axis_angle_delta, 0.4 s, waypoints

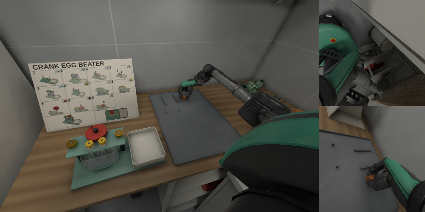R 547 -553 892, 0 -1 -100, 90 43 -1, 13, tips 15 31 125, 24 58 126, 6 60 126, -10 41 66, -22 39 60. L 275 231 694, 37 -91 18, -12 15 98, 96, tips 15 12 123, 21 -106 124, 4 -106 125, -13 -107 122, -28 -104 102. Base. Head -34 36. Camera 108 -49 1352, 62 -45 -64, -56 -83 5

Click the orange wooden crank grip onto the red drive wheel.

right position: -0.1 0.4 1.0; gripper: 0.0; thumb: 0.1 1.6 -0.5; index: -0.1 -0.5 -0.2; middle: -0.1 -0.8 -0.3; ring: 0.0 0.0 -0.3; little: 0.1 0.1 -0.4
left position: 0.0 0.0 0.1
base: 0.0 0.0 0.0
